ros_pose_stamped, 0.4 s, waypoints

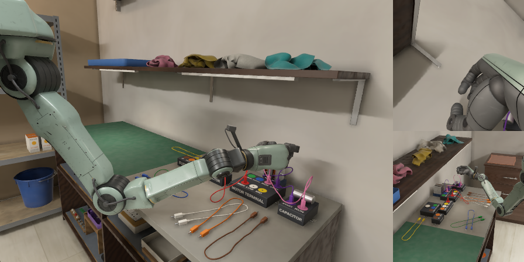R 718 -424 230, 96 29 -2, 29 -96 6, 10, tips 22 36 129, 23 77 131, 8 52 89, -13 48 79. Base. Camera -25 -810 468, 65 72 -25, 75 -66 3
pose: {position: {x: 0.7184, y: -0.4238, z: 0.2296}, orientation: {x: -0.703, y: -0.125, z: -0.696, w: 0.081}}
gripper: {position: 0.0101}
thumb: {thumb_x: 0.0222, thumb_y: 0.0356, thumb_z: 0.1289}
index: {index_x: 0.0233, index_y: 0.0773, index_z: 0.1305}
middle: {middle_x: 0.0082, middle_y: 0.0523, middle_z: 0.0890}
ring: {ring_x: -0.0133, ring_y: 0.0482, ring_z: 0.0790}
base: {forward: 0.0000, left: 0.0000, turn_left: 0.000}

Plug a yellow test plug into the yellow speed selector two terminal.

pose: {position: {x: 0.7293, y: -0.3483, z: 0.2576}, orientation: {x: -0.515, y: -0.007, z: -0.818, w: 0.256}}
gripper: {position: 0.0100}
thumb: {thumb_x: 0.0225, thumb_y: 0.0358, thumb_z: 0.1280}
index: {index_x: 0.0236, index_y: 0.0776, index_z: 0.1308}
middle: {middle_x: 0.0082, middle_y: 0.0525, middle_z: 0.0895}
ring: {ring_x: -0.0132, ring_y: 0.0485, ring_z: 0.0788}
